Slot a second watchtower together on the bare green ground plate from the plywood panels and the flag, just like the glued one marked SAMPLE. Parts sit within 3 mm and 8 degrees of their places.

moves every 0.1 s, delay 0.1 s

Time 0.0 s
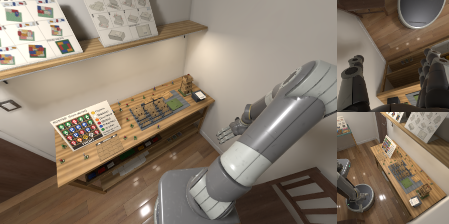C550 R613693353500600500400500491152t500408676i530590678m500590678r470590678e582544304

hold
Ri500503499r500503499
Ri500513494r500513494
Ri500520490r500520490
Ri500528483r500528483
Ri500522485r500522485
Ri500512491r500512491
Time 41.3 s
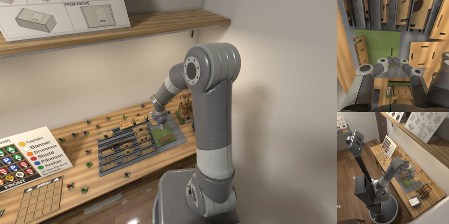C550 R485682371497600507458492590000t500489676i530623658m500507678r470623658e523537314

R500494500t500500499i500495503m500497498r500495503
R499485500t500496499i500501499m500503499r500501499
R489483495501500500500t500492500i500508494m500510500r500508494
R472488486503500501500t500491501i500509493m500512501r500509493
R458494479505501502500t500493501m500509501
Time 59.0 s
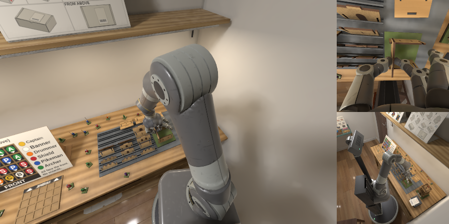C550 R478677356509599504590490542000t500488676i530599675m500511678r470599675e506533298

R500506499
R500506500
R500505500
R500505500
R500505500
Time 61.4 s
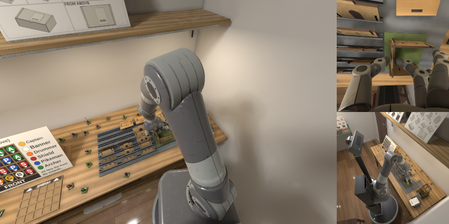C550 R478685356509599504590490542014t500481676i530611668m500518678r470611668e502537302

Ri500507494
R501499500r500506495
R501494500i500502498
R500484500i500504496r500502498
R496475501500496500500r500501499
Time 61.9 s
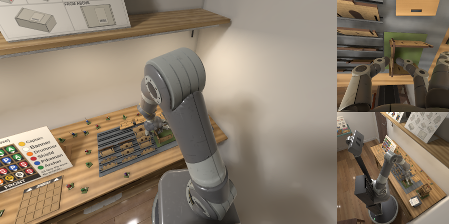C550 R478684356509599504590490542015t500480676i530621660m500518678r470624658e502536302

R491470504499488501500
R486474507498481501500r500502498
R483486510498476500500
R481497511498474500500
R480502511498474501500
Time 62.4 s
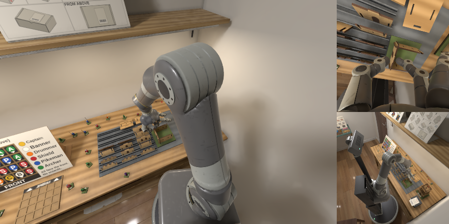C550 R472671359507600504576492565015t500480676i530622660m500518678r470623659e507533298

R481503511498474501500
R481504510498474501500
R481505510499474501500
R481505510499474501500
R481505510498474501500
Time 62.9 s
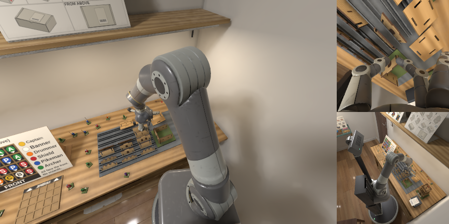C550 R461673365504600504534495594015t500480676i530622660m500518678r470623659e505537306

R480505511498474502500
R481505511498475502500
R482506510499475501500
R484507509499477501500
R486507507499481501500
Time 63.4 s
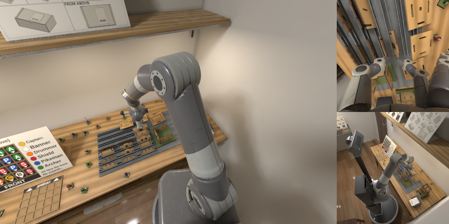C550 R451676370501600501489499599015t500480676i530622660m500518678r470623659e503544315

R490508506499486501500
R494510503500492501500
R497509501500496501500
hold
R500500500
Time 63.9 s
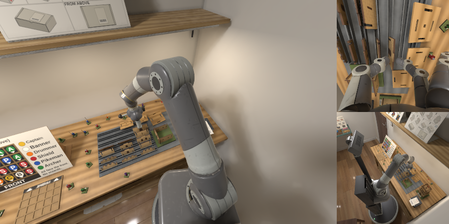C550 R445681373500600500461500592015t500480676i530622660m500518678r470623659e501549321

R500500500
hold
R500504500
R501510500
R501515500
R500516500
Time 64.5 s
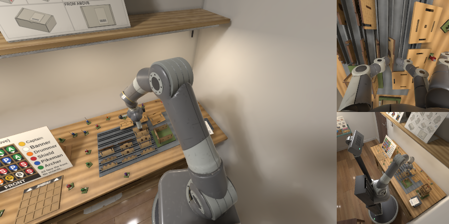C550 R445683373500600500461500592015t500480676i530622660m500518678r470623659e500550322

R500511498
R501503496
R503499494t500505500i500503497m500494500r500502498
R503499494
R502499496m500494500
